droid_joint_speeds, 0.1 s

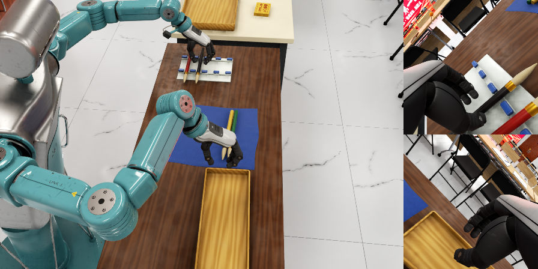R joints 113 37 -79 100 -117 89 -114, 633 -162 147, 0 0 -100, 100 -9 0, 31, tips 15 23 124, 21 70 125, 4 70 125. L joints 89 71 -66 84 83 -58 -1, 627 458 41, 0 1 -100, -98 20 0, 26, tips 15 -26 124, 21 -67 126, 4 -68 125. Torso joints 130. Base. Camera 536 -952 991, 5 73 -69, 100 -8 -2

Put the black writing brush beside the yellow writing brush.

[0.00, 0.00, 0.00, 0.00, 0.00, 0.00, 0.00, 0.67, 0.000, 0.000, 0.000, 0.000, 0.000, 0.000, 0.000, 0.000, 0.000, -0.08, -0.01, -0.02, -0.01, -0.02, 0.09, 0.00, 0.72, 0.000, 0.000, 0.000, 0.000, 0.000, 0.000, 0.000, 0.000, 0.000, 0.000, 0.000, 0.000, 0.00]
